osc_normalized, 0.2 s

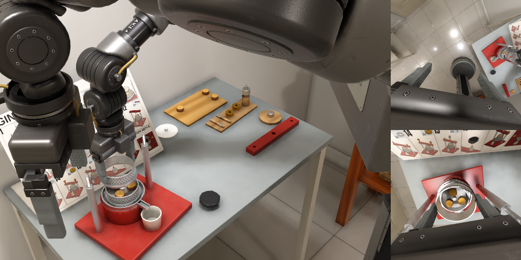R 598 -156 154, 0 0 -100, -60 -80 0, 85. L 547 283 518, 0 0 -100, 0 -100 0, 110. Base. Camera 375 672 909, 2 -79 -61, -100 -1 -2

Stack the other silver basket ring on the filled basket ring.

[-0.024, 0.043, -0.061, -0.002, -0.001, 0.010, -0.39, 0.000, 0.000, 0.000, 0.000, 0.000, 0.000, -1.00, 0.000, 0.000, 0.000]
